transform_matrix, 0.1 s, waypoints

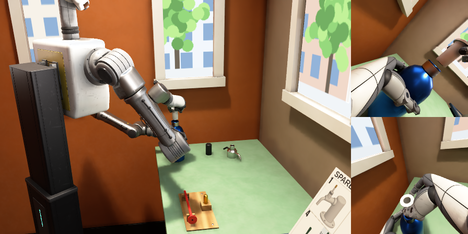R 585 -13 1050, 35 57 -74, 85 -52 0, 13, tips 15 30 134, 17 70 135, 7 48 67, -11 46 60. L 589 -4 895, -8 -98 -17, -100 8 0, 89, tips 10 3 135, 25 -102 135, 7 -103 135, -11 -103 131. Base. Camera -555 -1196 1564, 66 68 -32, 71 -70 -3
right matrix: 0.383 0.855 0.351 0.585 0.636 -0.519 0.570 -0.013 0.670 0.005 -0.743 1.050; gripper: 0.013; thumb: 0.015 0.030 0.134; index: 0.017 0.070 0.135; middle: 0.007 0.048 0.067; ring: -0.011 0.046 0.060
left matrix: -0.012 -0.996 -0.084 0.589 -0.171 0.085 -0.982 -0.004 0.985 0.002 -0.171 0.895; gripper: 0.089; thumb: 0.010 0.003 0.135; index: 0.025 -0.102 0.135; middle: 0.007 -0.103 0.135; ring: -0.011 -0.103 0.131
base: 0.000 0.000 0.000

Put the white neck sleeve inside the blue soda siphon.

right matrix: 0.392 0.851 0.351 0.586 0.635 -0.526 0.566 -0.012 0.666 0.001 -0.746 1.049; gripper: 0.000; thumb: 0.014 0.039 0.132; index: 0.018 0.061 0.133; middle: 0.007 0.048 0.068; ring: -0.011 0.046 0.061
left matrix: -0.011 -0.996 -0.085 0.588 -0.174 0.085 -0.981 -0.004 0.985 0.004 -0.175 0.891; gripper: 0.075; thumb: 0.009 -0.032 0.136; index: 0.024 -0.079 0.135; middle: 0.006 -0.091 0.134; ring: -0.011 -0.097 0.131
